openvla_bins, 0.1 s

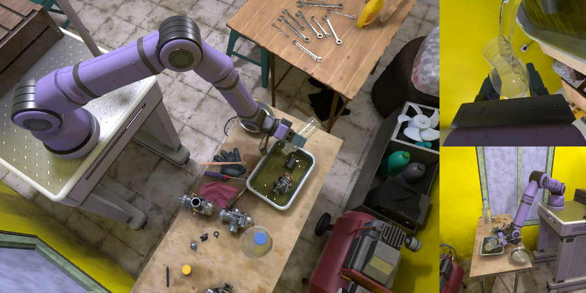R 293 -22 1050, 90 43 11, -1 -21 98, 49. Camera 1099, -5 -38 -92

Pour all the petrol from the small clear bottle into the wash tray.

128 128 125 136 132 129 125
